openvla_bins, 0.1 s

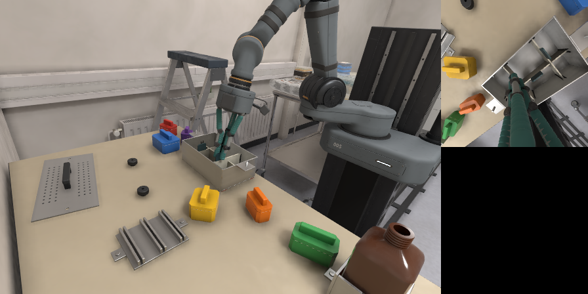R 0 21 706, -25 92 30, -62 -39 69, 7. Base. Camera 409, 7 -89 -45

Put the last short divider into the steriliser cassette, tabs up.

128 129 129 128 128 128 0 128 128 128
